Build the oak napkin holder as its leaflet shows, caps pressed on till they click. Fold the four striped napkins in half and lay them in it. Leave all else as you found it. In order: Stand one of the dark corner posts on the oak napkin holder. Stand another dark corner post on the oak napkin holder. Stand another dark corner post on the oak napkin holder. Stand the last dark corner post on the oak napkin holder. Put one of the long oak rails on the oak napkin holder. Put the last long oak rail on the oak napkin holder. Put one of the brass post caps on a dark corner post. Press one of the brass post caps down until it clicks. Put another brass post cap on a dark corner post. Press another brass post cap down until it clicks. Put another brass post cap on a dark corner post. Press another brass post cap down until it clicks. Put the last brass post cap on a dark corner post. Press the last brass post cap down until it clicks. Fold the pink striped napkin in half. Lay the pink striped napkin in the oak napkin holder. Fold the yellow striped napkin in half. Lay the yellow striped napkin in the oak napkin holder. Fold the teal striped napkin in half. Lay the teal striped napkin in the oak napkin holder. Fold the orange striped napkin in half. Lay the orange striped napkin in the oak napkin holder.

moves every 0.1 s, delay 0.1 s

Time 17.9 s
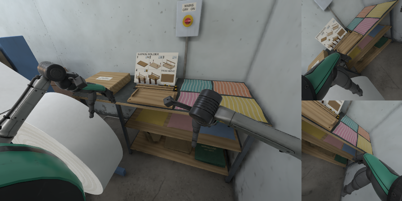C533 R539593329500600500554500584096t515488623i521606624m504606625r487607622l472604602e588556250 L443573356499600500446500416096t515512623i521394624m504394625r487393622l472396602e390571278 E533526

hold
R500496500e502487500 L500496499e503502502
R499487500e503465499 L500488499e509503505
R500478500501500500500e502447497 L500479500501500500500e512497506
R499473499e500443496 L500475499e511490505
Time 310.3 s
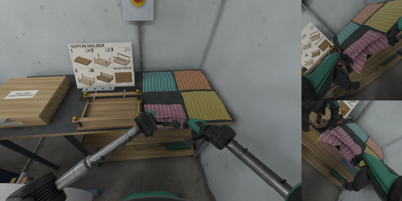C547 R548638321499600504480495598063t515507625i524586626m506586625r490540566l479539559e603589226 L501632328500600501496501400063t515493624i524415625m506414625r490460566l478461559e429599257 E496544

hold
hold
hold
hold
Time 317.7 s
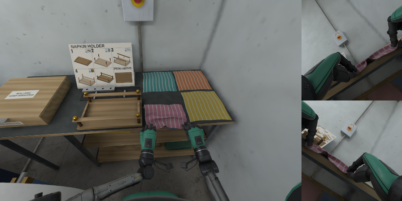C547 R548647339482550585490414549000t514538626i524549625m507552627r490540565l479539559e562605214 L502647336507552585495585448000t515462626i525452625m506450627r490459566l479461560e431603248 E496544

Rr500500497l501501497 Lt502484494i497507497m499509495r500500498l500500498
Ri496492496m500486493r500500497 Lt503477491i496510496m498513493r500500497l501500497
Ri496492496r500500497l501500498 Lt503475489i495511495m498514492
Rr500500497l500500498 Lr500500497l501499497
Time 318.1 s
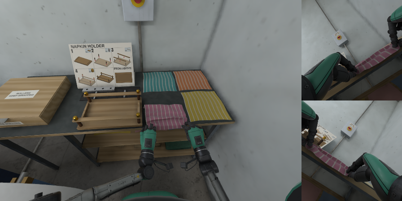C547 R547647339482550585490414549000t512542625i524545624m504552627r490540562l479540556e562605214 L502647336507552585495585448000t515460625i524452625m508451627r490459564l479461557e431603247 E496544

Rl500500498 Lt503476490r500500497
Ri497490496r500501497l500500498 Li497512495l500500498
Rt506523490l500501498 Lr500500497l500500498
Rr500501498l500501498 Li499513494l500500498
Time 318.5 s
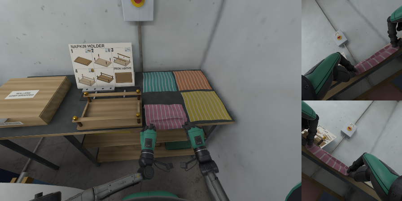C547 R547647339482550585490413549000t511542625i522547625m504553627r490540559l479540553e562605214 L502647336507552585495585448000t513459625i520450625m506451626r490460561l479460555e431603248 E496544

Lr500499497l500499498
Rr499501499l500501499 Ll500499498
Rl500501499 Li495510495r500499498
Ll500499499
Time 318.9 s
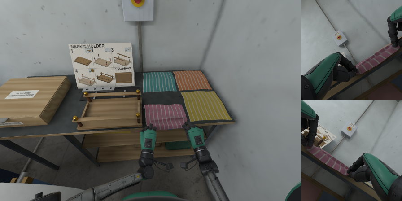C547 R547647339482550585490414549000t511542624i521547625m504552627r490541557l478541552e562605214 L502647336507552585495585448000t515459625i526454624m506451626r490459558l479459552e431603248 E496544

R501500501r500501499 L499500501r499499499l500499499
R501498501 L499498501i498512495r499499499
R500495501r500501499 L499495501
R500492501 L499492501r500499499
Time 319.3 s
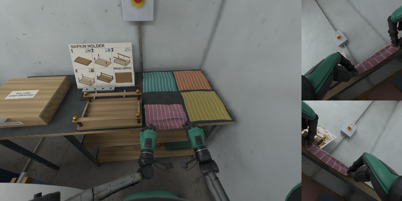C547 R548647339482550585490414549000t511542624i521547624m504552627r490542556l478542551e562605214 L502647336507553585495585447000t514459625i524452625m506451626r490458556l478458551e431603247 E496544

R500489501499500500500 L499489501
R500485502r500501500 L499486501i494509496
R500484502498500500500 L499484502500500499500
R500483502 L499483502
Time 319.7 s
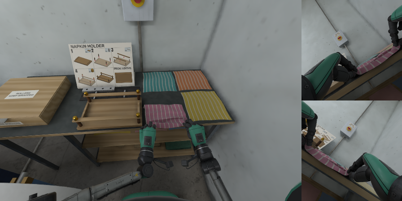C547 R547642339482551584490414550000t511542624i521547624m504552627r490543556l478542551e564604212 L502642336507553585495585447000t515458624i525453625m506452626r490457556l478458551e429603247 E496544

R500482503499501499500 L499482503i496511495
R500480504498501499500 L499479504499499500500
R500476506497501499500 L498476506497499500500e491497502
R500472508496501499500 L497473507496499500500e490496503
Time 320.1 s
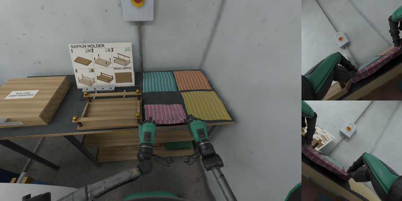C547 R548634341484554582489416553000t511542624i521547624m504552627r490543556l478542551e566603210 L501634338506554584497584446000t514458624i524453625m506452626r490457556l478458551e426602247 E496544

R500471510495501499500 L497471509495499500500e491496504
R500470510495501499500 L498470510495499501500
R501470510495501499500 L498470510495499501500
R500469510495501499500 L498470510495499500500
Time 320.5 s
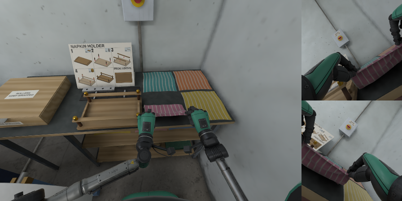C547 R548624344485559579489420558000t511542624i521547625m504552627r490543556l478542551e571602211 L500624341505559580497580441000t515458624i525452625m506452626r490457556l478458551e423601248 E496544

R500470511495501499500 L497470510495499500500
R500470512495501499500 L497470511495499500500
R500471512495501499500 L498471512495499501500
R500471513495501499500 L498471513495499501500e501494515
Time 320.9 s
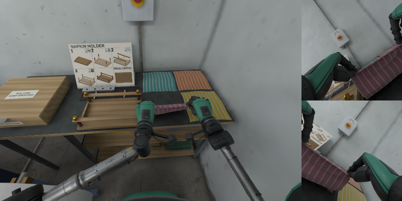C547 R548611349487566574489425565000t511542624i521547625m504552627r490543556l478542551e579601216 L499611346504566575498575434000t515458624i525452625m506452626r490457556l478458551e422600251 E496544

R500471514495501499500 L497472514495499500500e501493517
R500471516495501499500 L497472515495500500500
R500472516495500499500 L497473516495500500500
R500472516495500499500 L497473516495499501500
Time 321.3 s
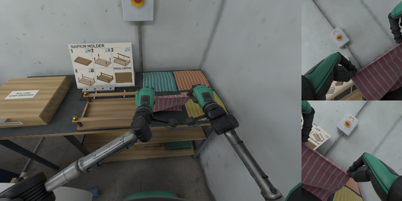C547 R547600354489571569489430571000t511542624i521547625m504552627r490543556l478542551e587600226 L499600351503571570497570429000t515458624i525452625m506452626r490457556l478458551e423597257 E496544

R501472516495501499500 L497473516495499501500
R501472517495501499500 L496473516495499500500
R500472517495500499500 L496473516495499500500
R501473517495500499500 L496473516494499501500e506486522
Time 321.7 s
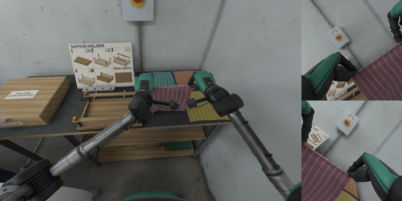C547 R547589361490576564488436576000t511542624i521547625m504552627r490543556l478542551e592597239 L498589357503576565498565424000t515458624i525452625m506452626r490457556l478458551e426594264 E496544

R501474516495501499500 L496474515495499501500e505485522
R501477514496501499500 L496477513496499501500
R501481511496501499500 L496482511496499500500
R502486508 L497486509
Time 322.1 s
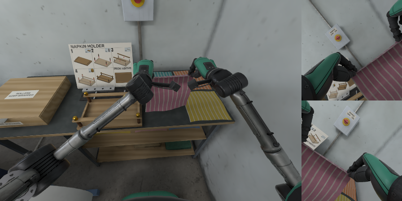C547 R546579366491581558488441580000t511542624i521547625m504552627r490543556l478542551e594593253 L498579363502580559498559420000t515458624i525452625m506452626r490457556l478458551e429589272 E496544

R502490506 L497491506498499500500
R502495504499500500500
hold
hold
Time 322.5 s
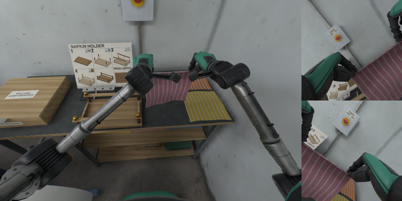C547 R546576368491582556488443581000t511542624i521547625m504552627r490543556l478542551e594591258 L498576365502582557498557418000t515458624i525452625m506451626r490457556l478458551e431587275 E496544

L498501501500500501500
hold
hold
hold
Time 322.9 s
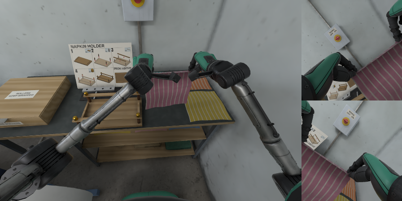C547 R546576368491582556488443581000t511542624i521547625m504552627r490543556l478542551e594591258 L498576365502582557498557418000t515458624i525452625m506451626r490457556l478458551e430587275 E496544

hold
hold
hold
hold
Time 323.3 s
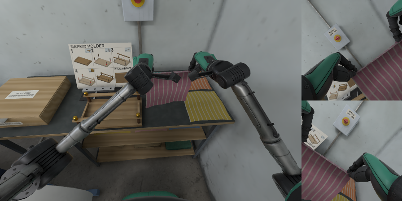C547 R546576368491582556488443581000t511542624i521547625m504552627r490543556l478542551e594591258 L498576365502582557498557418000t515458624i525452625m506451626r490457556l478458551e430587275 E496544

hold
hold
hold
hold
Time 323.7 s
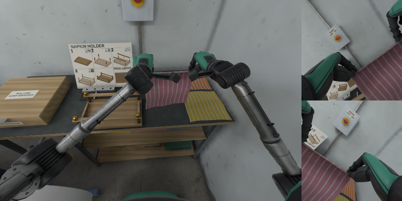C547 R546576368491582556488443581000t511542624i521547625m504552627r490543556l478542551e594591258 L498576365502582557498557418000t515458624i525452625m506451626r490457556l478458551e430587275 E496544

hold
hold
hold
hold
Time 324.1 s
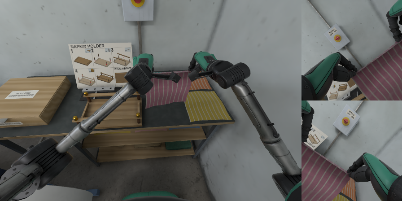C547 R546576368491582556488443581000t511542624i521547625m504552627r490543556l478542551e594591258 L498576365502582557498557418000t515458624i525452625m506451626r490457556l478458551e430587275 E496544

hold
hold
hold
hold
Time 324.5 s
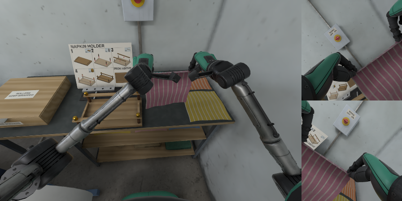C547 R546576368491582556488443581000t511542624i521547625m504552627r490543556l478542551e594591258 L498576365502582557498557418000t515458624i525452625m506451626r490457556l478458551e430587275 E496544

hold
hold
hold
hold
hold
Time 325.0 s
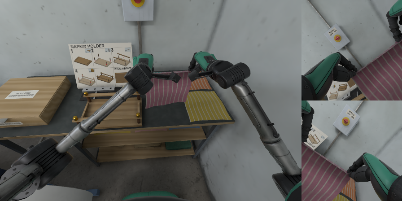C547 R546576368491582556488443581000t511542624i521547625m504552627r490543556l478542551e594591258 L498576365502582557498557418000t515458624i525452625m506451626r490457556l478458551e430587275 E496544

hold
R498500500 L493501500
R492500500 L489501501500501500500
R485500499 L483502502500503500500
R479501498 L478502502500504500500
